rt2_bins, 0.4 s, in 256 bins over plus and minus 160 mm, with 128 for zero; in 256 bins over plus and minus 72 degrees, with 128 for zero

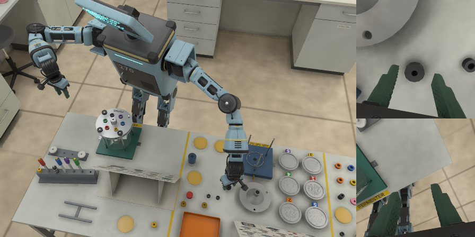R 388 -276 310, -1 1 -100, -1 -100 -1, 44. L 354 705 34, 1 -1 -100, 76 -65 1, 48. Base. Camera 1058 748 1539, -53 -26 -81, -45 89 0

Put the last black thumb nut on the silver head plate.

0 128 128 128 128 128 128 154 127 128 114 129 128 123 144 128 128 128
